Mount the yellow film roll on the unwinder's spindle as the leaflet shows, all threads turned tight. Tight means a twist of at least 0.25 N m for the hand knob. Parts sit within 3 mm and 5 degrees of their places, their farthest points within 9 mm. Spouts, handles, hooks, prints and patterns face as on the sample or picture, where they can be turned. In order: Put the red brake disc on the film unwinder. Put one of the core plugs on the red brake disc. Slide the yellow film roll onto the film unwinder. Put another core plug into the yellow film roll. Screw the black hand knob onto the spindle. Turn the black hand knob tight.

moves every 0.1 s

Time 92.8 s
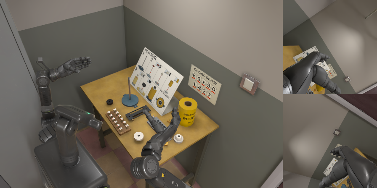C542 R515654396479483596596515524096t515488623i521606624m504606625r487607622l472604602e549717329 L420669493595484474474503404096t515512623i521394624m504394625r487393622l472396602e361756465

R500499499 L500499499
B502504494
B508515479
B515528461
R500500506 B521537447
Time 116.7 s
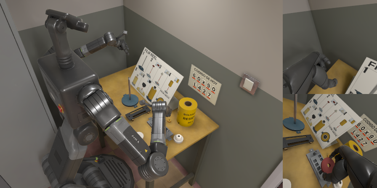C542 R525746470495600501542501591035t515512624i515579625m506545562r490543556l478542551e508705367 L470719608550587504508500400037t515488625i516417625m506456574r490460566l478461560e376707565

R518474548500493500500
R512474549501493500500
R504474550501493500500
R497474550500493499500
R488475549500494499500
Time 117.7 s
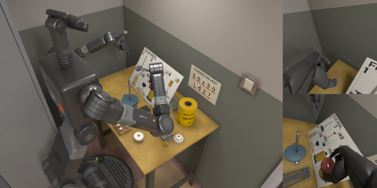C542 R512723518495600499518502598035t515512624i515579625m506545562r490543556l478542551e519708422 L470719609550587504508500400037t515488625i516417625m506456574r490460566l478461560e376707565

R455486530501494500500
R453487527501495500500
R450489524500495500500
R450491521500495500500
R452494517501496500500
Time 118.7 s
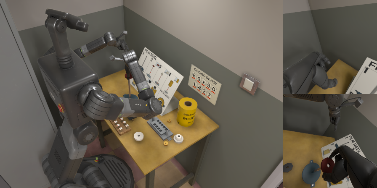C542 R476718536495600499507501600035t515512624i515579625m506545562r490543556l478542551e508707450 L470719609550587504508500400037t515488625i516417625m506456574r490460566l478461560e376707565

hold
hold
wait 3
R499499497
hold
hold
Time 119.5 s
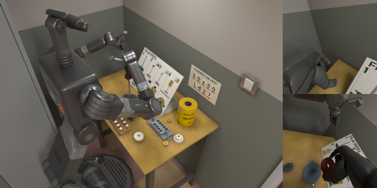C542 R476718535495600499507501600035t515512624i515579625m506545562r490543556l478542551e508708449 L470719609550587504508500400037t515488625i516417625m506456574r490460566l478461560e376707565

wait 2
R499500498
R498501498
R499503498t502510499i500491499
R499504498
R500504498
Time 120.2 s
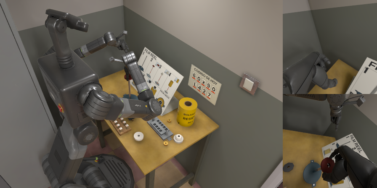C542 R475720535495600499507501600035t516512624i515579625m506545562r490543556l478542551e507708449 L470719609550587504508500400037t515488625i516417625m506456574r490460566l478461560e376707565

R500504498
R500504499
R500504499t499510499
R500504499
R500503498
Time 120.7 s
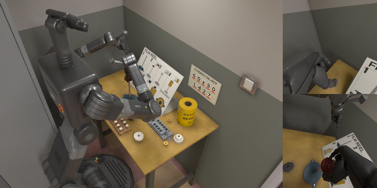C542 R475722535495600499507501600035t516512624i514579625m506545562r490543556l478542551e507710448 L470719609550587504508500400037t515488625i516417625m506456574r490460566l478461560e376707565

hold
hold
hold
R500501499500500502500
R501503499500500505500
R503507498501500510500
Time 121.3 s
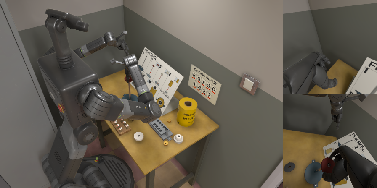C542 R475724535490600499507501600035t515512624i514579625m506545562r490543556l478542551e507711447 L470719609550587504508500400037t515488625i516417625m506456574r490460566l478461560e376707565

R504510498501501514500
R504514498501501516500
R503518498502500516500
R502526498502500513500
R502533498501500509500
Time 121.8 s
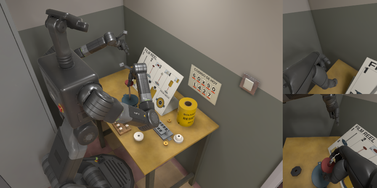C542 R476734535466594502507501600035t515512624i514579625m506545562r490543556l478542551e504718439 L470719609550587504508500400037t515488625i516417625m506456574r490460566l478461560e376707565

R501540498500500505500
R500545498
R500549499
R500547499
R500544498t499509500
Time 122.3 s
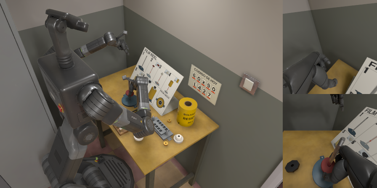C542 R476755535463593501507501600034t515512624i514579625m506545562r490543556l478542551e498725433 L470719609550587504508500400037t515488625i516417625m506456574r490460566l478461560e376707565

R500538498
R500528499
R500519499
R500510498
R500505498
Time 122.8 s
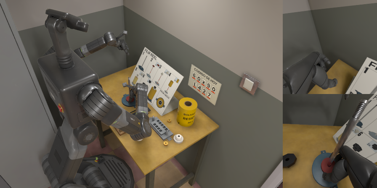C542 R476769535463593501507501600035t515512625i514580625m506545562r490543556l478542551e495728432 L470719609550587504508500400037t515488625i516417625m506456574r490460566l478461560e376707565

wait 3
Rt500504500i501495500
R500499499t500499500i500499500
R500498499i500501500
R501497498t500498500i500502500
R505492497t500498500i500502500
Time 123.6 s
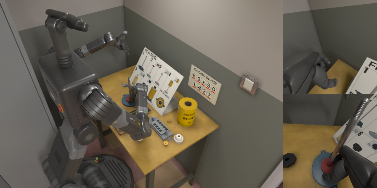C542 R476769535463593501507501600037t515511625i515582625m506545562r490543556l478542551e495728432 L470719609550587504508500400037t515488625i516417625m506456574r490460566l478461560e376707565

R511486494500501501500t500499500i499500500
R520480487501503501500t500496500i500505500m500499502r500499502l500499501
R528477478501505501500m500499506r500498504l501498503
R534478470501507501500m500500507r500496505l500499503
R536480465500509501500m500500506r500498506l501499505
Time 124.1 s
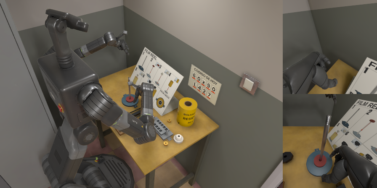C542 R487760527462592505514500599043t515507625i515587625m506544568r490541559l478540554e501726423 L470719609550587504508500400037t515488625i516417625m506456574r490460566l478461560e376707565

R536483462500510501500m500500506r500500504
R536484461501510501500r500501503l500500503e514492459
R535487461501511501500m500500503r500500502l500500502
R534489460501511501500r500500502l500500502
R534490460500511501500m500500501r500500502
